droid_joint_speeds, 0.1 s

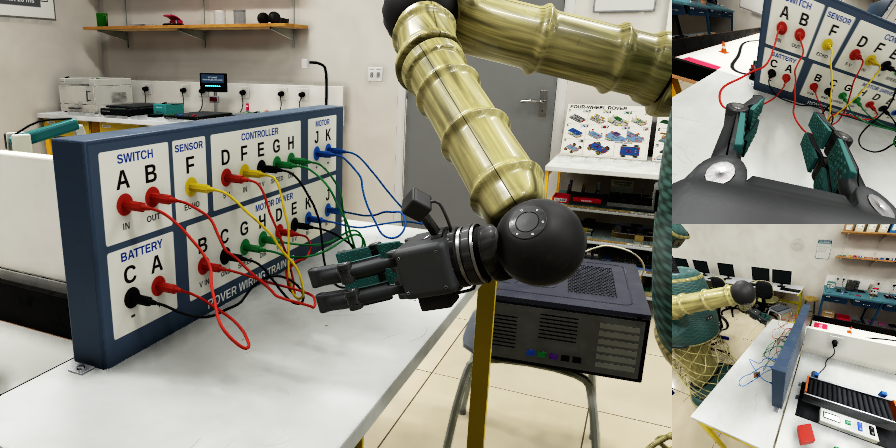R joints 106 -14 67 122 41 112 136, 522 263 985, 95 0 -32, 0 -100 0, 60. Torso joints 635. Camera 224 888 1233, 42 -87 -25, -90 -44 1

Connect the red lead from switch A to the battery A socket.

[0.10, -0.08, -0.01, 0.06, 0.14, 0.01, 0.14, 0.46, 0.000]
